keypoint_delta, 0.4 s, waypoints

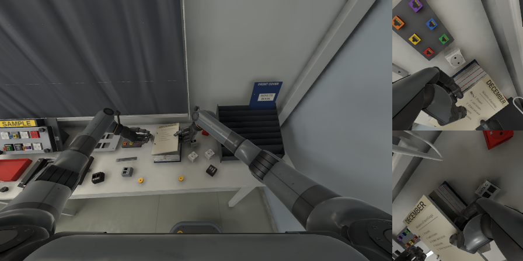R -112 612 466, -96 22 -17, 20 97 9, 5, tips 17 36 124, 24 58 125, 6 55 124, -13 54 121. L -281 600 469, 100 6 5, 6 -100 0, 16, tips 17 -31 124, 25 -63 125, 6 -62 125, -14 -63 121. Base. Head 0 50. Camera 722, 0 77 64, 100 0 0

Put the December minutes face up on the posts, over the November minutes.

R501477486506549529527563527t500496500i500504500m500509500r499509500 L500500500500495500500504500t500501499i500500500m500501500r500500500 B500500500
